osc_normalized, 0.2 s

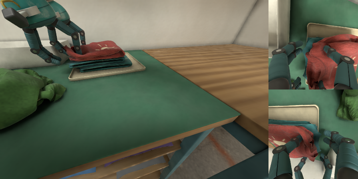R 472 262 66, 32 -11 -94, -41 88 -24, 56, tips 0 -37 145, 12 36 147, -12 36 147. L 585 310 66, 31 -10 -95, 42 -88 23, 58, tips 0 37 145, 12 -36 146, -12 -39 146. Base. Head 6 36. Camera 186 9 146, 81 8 -58, 10 -100 0

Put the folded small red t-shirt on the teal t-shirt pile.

[0.000, 0.000, 0.051, 0.000, 0.000, 0.000, 0.12, 0.000, 0.000, 0.000, 0.000, 0.000, 0.000, 0.000, 0.000, 0.000, 0.000, -0.003, 0.057, 0.000, 0.000, 0.000, -0.41, 0.000, 0.130, 0.000, 0.000, -0.102, 0.000, 0.000, -0.127, 0.001, 0.000, 0.000, 0.000, 0.000, 0.000]
